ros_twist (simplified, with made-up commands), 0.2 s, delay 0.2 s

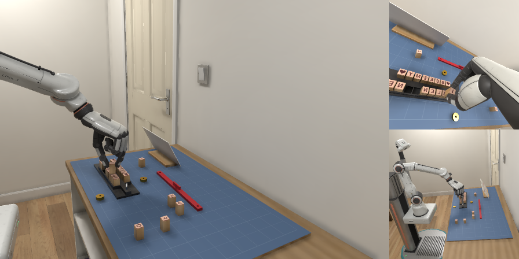R 495 92 106, 0 -2 -100, 97 -23 1, 5, tips 21 46 176, 23 82 178, 9 64 89, -15 61 79, -31 60 72. Base. Camera 344 -891 489, 41 87 -26, 91 -42 3

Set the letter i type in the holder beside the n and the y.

twist: {linear: {x: -0.010, y: 0.214, z: -0.003}, angular: {x: -0.01, y: 0.02, z: 0.54}}
gripper: {position: 0.000}
thumb: {thumb_x: 0.000, thumb_y: 0.000, thumb_z: 0.000}
index: {index_x: 0.000, index_y: 0.000, index_z: 0.000}
middle: {middle_x: 0.000, middle_y: 0.000, middle_z: 0.000}
ring: {ring_x: 0.000, ring_y: 0.000, ring_z: 0.000}
little: {little_x: 0.000, little_y: 0.000, little_z: 0.000}
cmd_vel: {linear: {x: 0.000, y: 0.000}, angular: {z: 0.00}}
